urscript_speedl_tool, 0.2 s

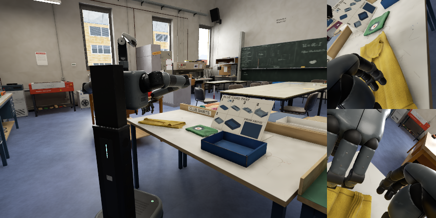R -145 396 1689, -5 100 4, -74 -6 67, 47, tips 17 15 123, 26 78 125, 6 78 124, -15 78 121. L -233 396 1613, 6 100 -1, -95 6 32, 47, tips 17 -15 123, 26 -78 125, 6 -78 125, -15 -79 121. Base. Camera 1292, -1 22 98, 100 2 0

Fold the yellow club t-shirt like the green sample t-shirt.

speedl(in_tool([0.022, 0.079, 0.002, 0.14, 0.02, -0.52]), a=5) # right
rq_move(130) # right
set_thumb([0.000, 0.000, 0.000]) # right
set_index([0.000, 0.000, 0.000]) # right
set_middle([0.000, 0.000, 0.000]) # right
set_ring([0.000, 0.000, 0.000]) # right
speedl(in_tool([-0.004, 0.006, 0.003, -0.15, 0.00, 0.40]), a=5) # left
rq_move(128) # left
set_thumb([0.000, 0.000, 0.000]) # left
set_index([0.000, 0.000, 0.000]) # left
set_middle([0.000, 0.000, 0.000]) # left
set_ring([0.000, 0.000, 0.000]) # left
set_base([0.000, 0.000, 0.00])
